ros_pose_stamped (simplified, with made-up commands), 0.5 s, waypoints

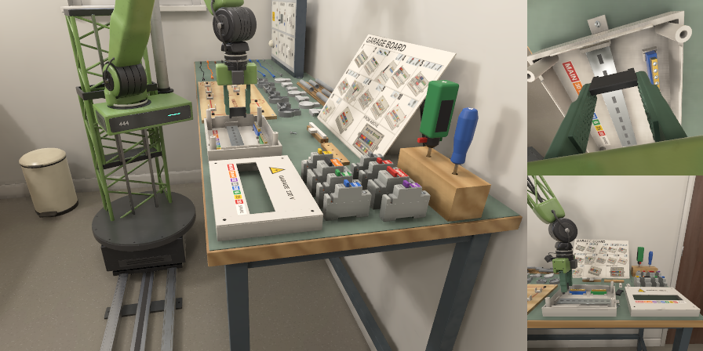R 693 142 63, 0 0 -100, 42 91 0, 49. Base. Camera 1594 -394 377, -73 51 -45, 57 82 0
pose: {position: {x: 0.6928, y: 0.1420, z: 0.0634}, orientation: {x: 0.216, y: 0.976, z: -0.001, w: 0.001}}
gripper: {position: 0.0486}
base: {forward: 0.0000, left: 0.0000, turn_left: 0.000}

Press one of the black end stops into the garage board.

pose: {position: {x: 0.6680, y: 0.1363, z: 0.0386}, orientation: {x: 0.212, y: 0.977, z: -0.001, w: 0.001}}
gripper: {position: 0.0408}
base: {forward: 0.0000, left: -0.0001, turn_left: 0.000}
